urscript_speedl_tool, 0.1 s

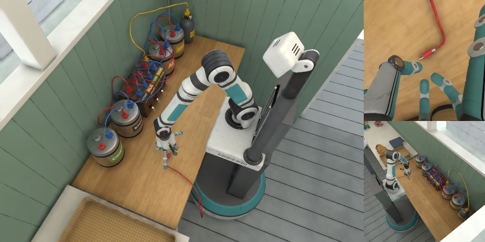R -79 1295 603, 6 100 2, -92 5 38, 24, tips 0 -19 144, 111 -36 130, 12 16 145, -12 17 145, -109 -35 133. Base. Camera 1395, 0 86 51, 100 0 0

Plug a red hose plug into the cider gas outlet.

speedl(in_tool([0.000, 0.000, 0.000, 0.00, 0.00, 0.00]), a=5)
rq_move(219)
set_thumb([0.000, -0.060, 0.044])
set_index([0.015, -0.005, -0.020])
set_middle([0.029, 0.042, 0.034])
set_ring([-0.031, 0.039, 0.034])
set_little([-0.010, -0.005, -0.007])
set_base([0.000, 0.000, 0.00])
